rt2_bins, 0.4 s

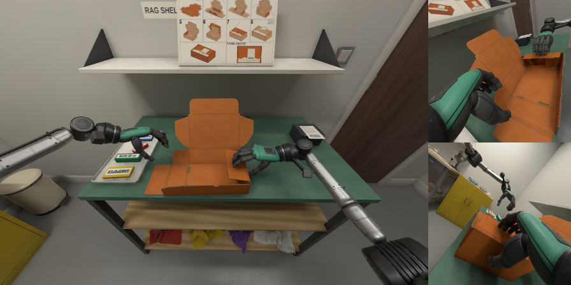R 499 -112 892, 0 63 -78, 0 78 63, 70, tips 15 4 124, 21 89 125, 4 90 125, -13 89 122, -28 91 108. L 531 210 956, -2 -44 -90, -71 64 -30, 55, tips 15 -12 124, 21 -82 125, 4 -82 125, -13 -82 121, -27 -84 109. Base. Head 0 33. Camera 136 1 1321, 77 0 -63, 0 -100 0

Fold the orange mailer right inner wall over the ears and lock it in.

0 128 128 128 128 128 128 108 128 128 128 128 128 129 128 128 128 128 128 128 128 128 128 198 139 107 87 137 145 108 128 128 128 128 128 128 128 128 128 128 128 128 128 128 128 128 128 128 128 128
